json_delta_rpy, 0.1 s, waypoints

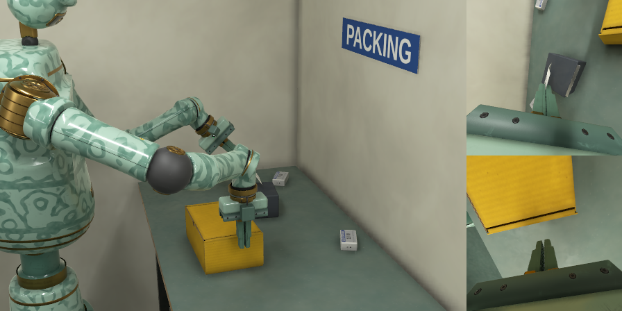R 504 -174 100, 1 0 -100, 100 5 1, 4. L 589 229 190, 70 -7 -71, -70 8 -71, 0. Base. Camera 188 -1496 782, 21 93 -32, 97 -22 -2

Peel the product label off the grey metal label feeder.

{"right": {"position": {"x": 0.0, "y": 0.1, "z": 5.3}, "rotation": {"roll": 0.0, "pitch": -0.6, "yaw": 0.4}, "grip": 0.06}, "left": {"position": {"x": -3.2, "y": -6.9, "z": 0.2}, "rotation": {"roll": -0.2, "pitch": 0.0, "yaw": -0.4}}, "base": {"forward": 0.1, "left": -0.1, "turn_left": 0.0}}
